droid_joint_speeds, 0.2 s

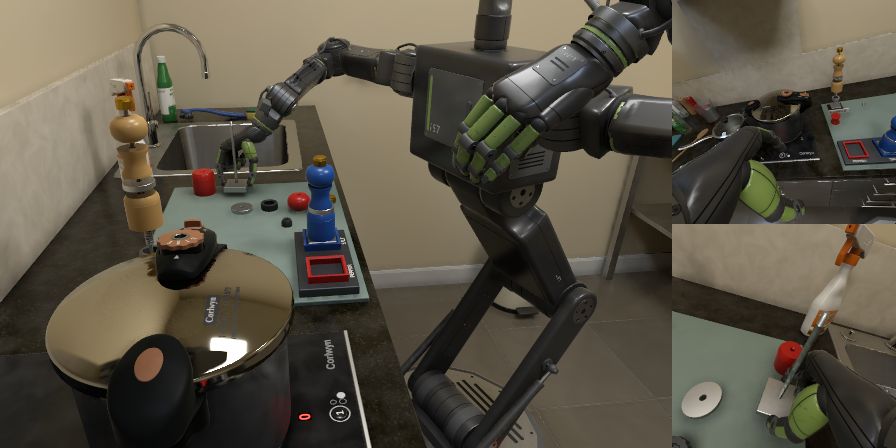R joints 99 85 -112 125 45 -54 95, 449 -346 39, 19 30 -94, 85 -52 0, 31, tips 14 14 124, 16 77 125, 6 44 70, -10 40 61, -21 39 56. L joints 72 101 -34 115 115 -80 31, 335 369 299, 0 -38 -93, -100 0 0, 70, tips 15 -4 124, 21 -89 125, 4 -89 125, -13 -90 122, -27 -92 108. Torso joints 429. Base. Camera 747 791 487, -40 -80 -44, -89 45 0

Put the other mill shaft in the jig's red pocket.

[0.70, -0.37, -0.53, 0.12, 0.10, -0.15, 0.22, 0.83, 0.000, 0.000, 0.000, 0.000, 0.000, 0.000, 0.000, 0.000, -0.007, 0.000, 0.000, -0.007, -0.001, 0.003, -0.006, -0.11, 0.00, 0.12, -0.02, 0.02, 0.00, 0.00, 0.26, 0.000, 0.000, 0.000, 0.000, 0.000, 0.000, 0.000, 0.000, 0.000, 0.000, 0.000, 0.000, 0.000, 0.000, 0.000, -0.008, 0.000, 0.000, 0.00]
